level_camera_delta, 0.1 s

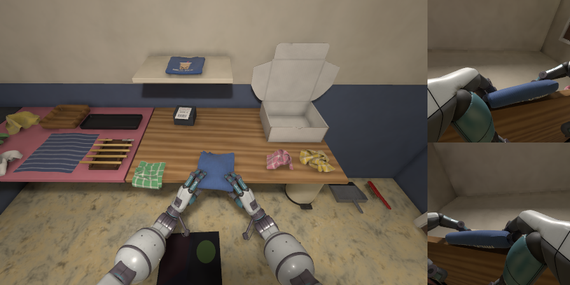R 70 757 524, -65 5 76, -4 -100 4, 85, tips 21 5 153, 30 111 155, 6 111 155. L -55 752 538, 63 5 78, -4 100 -4, 84, tips 21 -6 153, 30 -111 155, 6 -110 154. Base. Head 0 43. Camera 1504, 0 68 73, 100 0 0

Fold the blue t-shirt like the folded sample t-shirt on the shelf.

R500501500500500501498t500500500i500497500m499498500 L500501499500500500499t500500500i500501501m500500500 E499500
